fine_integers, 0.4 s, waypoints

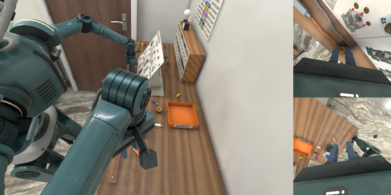R 362 -297 320, 0 0 -100, -89 -46 0, 26. L 483 455 16, 0 -1 -100, 37 -93 1, 19. Base. Camera 344 -461 687, 20 66 -72, 97 -23 7
36196,-29735,31972,-26847,16228,-17,2599,48285,45533,1558,30769,5945,51,1928,0,0,0

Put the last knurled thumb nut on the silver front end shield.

36196,-29737,31971,-26851,16257,2,2599,48185,45247,2655,30773,5946,49,947,-8,17,2
